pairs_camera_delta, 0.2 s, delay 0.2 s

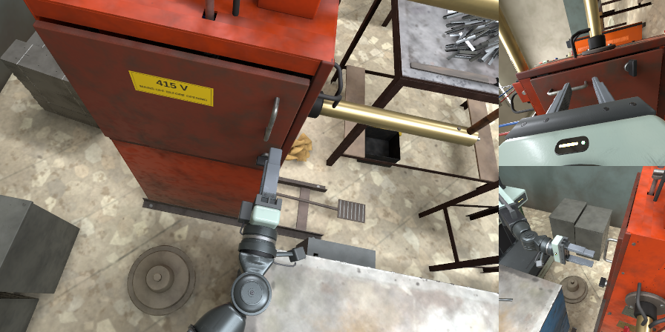R 47 -10 645, 18 -89 42, -11 40 91, 49. Camera 1521, 11 -39 -92

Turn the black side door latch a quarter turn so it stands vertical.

position x=-5 y=+16 z=+39 rotation rx=+0.9 ry=+0.2 rz=+0.0
